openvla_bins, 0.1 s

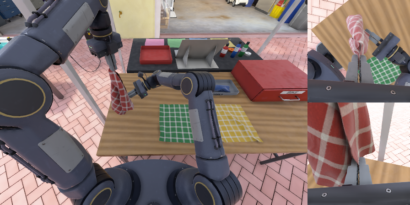R -163 -34 690, -86 51 7, -38 -73 57, 2. L -173 -150 484, 0 62 79, 61 -62 49, 3. Base. Head 0 52. Camera 693, 0 -62 -78

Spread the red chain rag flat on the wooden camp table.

128 129 128 128 128 128 1 128 128 128 128 128 128 0 128 128 128 128 128
